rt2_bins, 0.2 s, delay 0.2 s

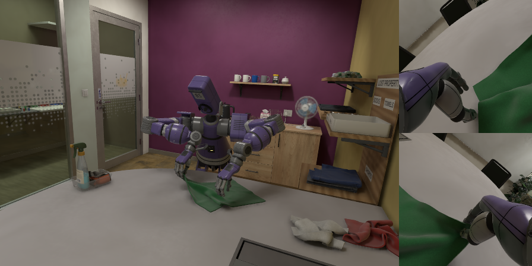R 499 -84 92, 8 -4 -100, 90 -43 9, 0, tips 16 45 122, 20 57 126, 4 54 125, -12 51 122. L 616 150 90, -1 1 -100, -80 59 1, 45, tips 15 -17 125, 21 -76 126, 4 -77 125, -12 -77 121. Base. Camera 1693 223 617, -96 -18 -22, -19 98 4

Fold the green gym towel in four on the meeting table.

0 128 128 128 128 128 128 255 128 128 128 128 128 128 128 128 128 128 128 128 139 110 112 128 129 124 137 128 128 128 128 128 128 128 128 128 128 128 128 128 128 128
